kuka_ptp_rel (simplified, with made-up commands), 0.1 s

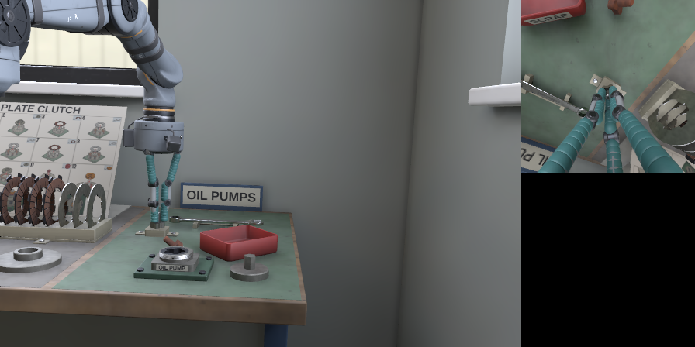R joints 19 -8 69 51 -19 70 -104, 698 -149 901, 0 1 -100, -96 29 0, 9. Torso joints 836. Base. Camera -308 -371 1129, 99 1 -13, 1 -100 4

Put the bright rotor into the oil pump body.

PTP_REL {A1 0.47, A2 -0.33, A3 -2.06, A4 2.24, A5 0.08, A6 -0.22, A7 -0.07}
GRIP(0.5)
